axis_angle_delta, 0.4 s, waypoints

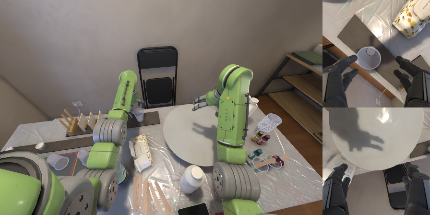R 553 -170 304, 34 2 -94, 0 100 2, 126, tips 18 -74 147, 18 74 147, -18 74 147, -18 -74 147. L 614 258 141, -1 0 -100, -89 47 1, 87, tips 18 52 146, 18 -52 147, -18 -52 147, -18 52 146. Base. Camera 112 11 776, 65 9 -75, 14 -99 0

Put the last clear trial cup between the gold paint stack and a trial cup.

right position: 0.0 0.0 0.0
left position: 2.1 -1.2 -1.3; rotation: -0.11 -0.99 -0.11 0.7; gripper: 8.8; thumb: 0.0 0.1 0.0; index: 0.0 0.0 0.0; middle: 0.0 0.0 0.0; ring: 0.0 0.0 0.0
base: 0.0 0.0 0.0
